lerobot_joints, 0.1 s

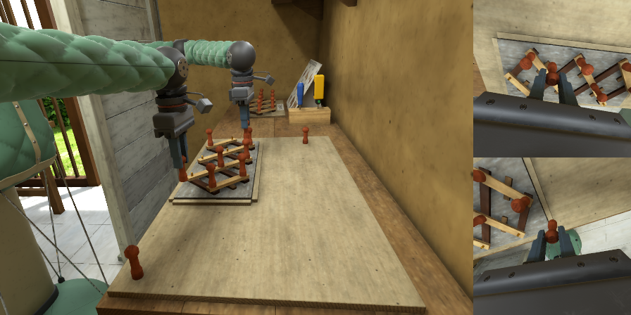R joints 98 32 -99 113 -86 84 -100, 679 -13 140, 0 -1 -100, 0 -100 1, 23. L joints 94 55 -94 106 91 -88 51, 768 304 141, 1 0 -100, 0 -100 0, 23. Torso joints 600. Camera 969 -577 387, -24 89 -37, 97 24 -7
{"right_j1.pos": 97.8, "right_j2.pos": 31.8, "right_j3.pos": -98.6, "right_j4.pos": 112.5, "right_j5.pos": -86.1, "right_j6.pos": 83.6, "right_j7.pos": -99.8, "right_grip.pos": 21, "left_j1.pos": 93.9, "left_j2.pos": 55.0, "left_j3.pos": -94.3, "left_j4.pos": 105.8, "left_j5.pos": 91.1, "left_j6.pos": -87.8, "left_j7.pos": 50.6, "left_grip.pos": 21, "t1.pos": 600.5}

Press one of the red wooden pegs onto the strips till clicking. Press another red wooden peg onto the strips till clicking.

{"right_j1.pos": 97.5, "right_j2.pos": 26.8, "right_j3.pos": -97.7, "right_j4.pos": 111.4, "right_j5.pos": -85.9, "right_j6.pos": 83.5, "right_j7.pos": -96.0, "right_grip.pos": 0, "left_j1.pos": 94.2, "left_j2.pos": 57.2, "left_j3.pos": -94.1, "left_j4.pos": 112.2, "left_j5.pos": 91.5, "left_j6.pos": -88.2, "left_j7.pos": 54.8, "left_grip.pos": 0, "t1.pos": 598.2}
